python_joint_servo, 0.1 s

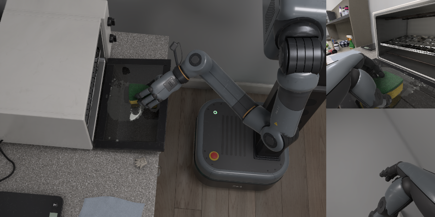R joints 13 16 -11 143 7 -52 80, 533 -112 1385, 58 80 -14, 77 -48 43, 96, tips 17 -13 122, 29 106 124, 6 107 125, -18 107 121. L joints -7 25 -46 111 -47 -79 127, 485 165 945, 60 -10 -80, -44 -87 -22, 43, tips 18 -16 124, 26 -74 125, 6 -78 125, -15 -72 121. Torso joints 785. Camera 419 884 2312, 0 -44 -90, -100 -8 4
right.servo_j([0.228, 0.279, -0.201, 2.504, 0.123, -0.916, 1.390])
right.gripper.move(0.096)
right.move_thumb(0.017, -0.013, 0.122)
right.move_index(0.029, 0.106, 0.124)
right.move_middle(0.006, 0.107, 0.125)
right.move_ring(-0.018, 0.107, 0.121)
left.servo_j([-0.122, 0.439, -0.798, 1.937, -0.823, -1.375, 2.213])
left.gripper.move(0.043)
left.move_thumb(0.018, -0.016, 0.124)
left.move_index(0.026, -0.074, 0.125)
left.move_middle(0.006, -0.078, 0.125)
left.move_ring(-0.015, -0.072, 0.121)
torso.move(0.785)

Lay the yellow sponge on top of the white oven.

right.servo_j([0.229, 0.278, -0.202, 2.504, 0.122, -0.916, 1.390])
left.servo_j([-0.138, 0.471, -0.775, 1.955, -0.806, -1.354, 2.215])
left.gripper.move(0.028)
left.move_thumb(0.017, -0.022, 0.123)
left.move_index(0.026, -0.073, 0.124)
left.move_middle(0.006, -0.074, 0.124)
left.move_ring(-0.015, -0.070, 0.121)
